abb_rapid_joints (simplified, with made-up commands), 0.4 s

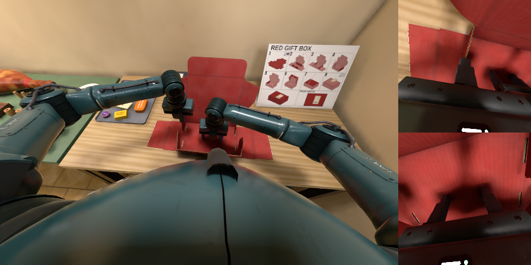R joints 59 15 -82 89 55 -87 72, 440 -9 16, 10 0 -99, 1 -100 0, 65. L joints 69 36 -81 102 63 -85 66, 477 131 88, 19 0 -98, 0 -100 0, 0. Torso joints 395. Base. Head 7 55. Camera 99 9 533, 58 7 -81, 12 -99 0
T_ROB_R: MoveAbsJ [59.4,14.8,-82.2,88.9,55.1,-87.0,72.2], v10, fine, tool0;
T_ROB_R: g_MoveTo 65.3;
T_ROB_L: MoveAbsJ [68.6,36.0,-80.9,102.3,62.8,-85.4,65.5], v10, fine, tool0;
T_ROB_L: g_MoveTo 0.0;
Set_torso [395.4];
Set_base [0.0,0.0,0.0];
Set_head [7.0,54.6];

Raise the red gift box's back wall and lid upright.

T_ROB_R: MoveAbsJ [63.8,15.8,-78.9,94.4,59.7,-93.6,74.2], v150, fine, tool0;
T_ROB_R: g_MoveTo 65.8;
T_ROB_L: MoveAbsJ [68.2,35.8,-82.7,101.3,62.5,-83.6,65.5], v40, fine, tool0;
Set_base [0.1,0.0,0.0];
